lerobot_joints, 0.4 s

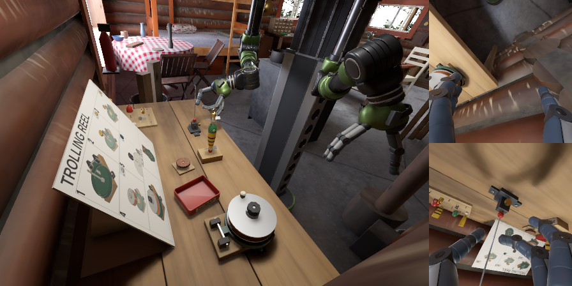R joints -52 -22 110 -74 -85 -44, 421 -88 946, 76 5 -65, -33 88 -33, 47, tips 0 -35 143, 12 56 148, -12 3 137. L joints 35 -11 133 -43 -106 -96, 308 471 1034, 21 17 -96, -66 75 -1, 126, tips 0 75 145, 12 -74 147, -12 -74 147. Torso joints 736. Base. Camera 826 556 1318, -48 -65 -59, -83 54 9
{"right_j1.pos": -51.6, "right_j2.pos": -22.0, "right_j3.pos": 110.2, "right_j4.pos": -73.5, "right_j5.pos": -84.8, "right_j6.pos": -43.6, "right_grip.pos": 38, "right_thumb_x.pos": 0.0, "right_thumb_y.pos": -34.8, "right_thumb_z.pos": 142.8, "right_index_x.pos": 11.5, "right_index_y.pos": 56.2, "right_index_z.pos": 148.1, "right_middle_x.pos": -11.5, "right_middle_y.pos": 3.3, "right_middle_z.pos": 137.2, "left_j1.pos": 34.8, "left_j2.pos": -11.0, "left_j3.pos": 132.6, "left_j4.pos": -43.2, "left_j5.pos": -106.2, "left_j6.pos": -95.8, "left_grip.pos": 100, "left_thumb_x.pos": 0.0, "left_thumb_y.pos": 75.2, "left_thumb_z.pos": 145.4, "left_index_x.pos": 11.5, "left_index_y.pos": -74.1, "left_index_z.pos": 146.5, "left_middle_x.pos": -11.5, "left_middle_y.pos": -74.1, "left_middle_z.pos": 146.5, "t1.pos": 735.6, "forward.pos": 0.0, "left.pos": 0.0, "turn_left.pos": 0.0}

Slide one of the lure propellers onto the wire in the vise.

{"right_j1.pos": -51.8, "right_j2.pos": -22.3, "right_j3.pos": 111.1, "right_j4.pos": -73.5, "right_j5.pos": -85.2, "right_j6.pos": -44.1, "right_grip.pos": 41, "right_thumb_x.pos": 0.0, "right_thumb_y.pos": -31.9, "right_thumb_z.pos": 129.7, "right_index_x.pos": 11.5, "right_index_y.pos": 51.0, "right_index_z.pos": 147.2, "right_middle_x.pos": -11.5, "right_middle_y.pos": 16.8, "right_middle_z.pos": 131.2, "left_j1.pos": 34.8, "left_j2.pos": -11.0, "left_j3.pos": 132.6, "left_j4.pos": -43.2, "left_j5.pos": -106.1, "left_j6.pos": -95.8, "left_grip.pos": 100, "left_thumb_x.pos": 0.0, "left_thumb_y.pos": 75.2, "left_thumb_z.pos": 145.4, "left_index_x.pos": 11.5, "left_index_y.pos": -74.1, "left_index_z.pos": 146.5, "left_middle_x.pos": -11.5, "left_middle_y.pos": -74.1, "left_middle_z.pos": 146.5, "t1.pos": 735.6, "forward.pos": 0.1, "left.pos": 0.1, "turn_left.pos": 0.0}
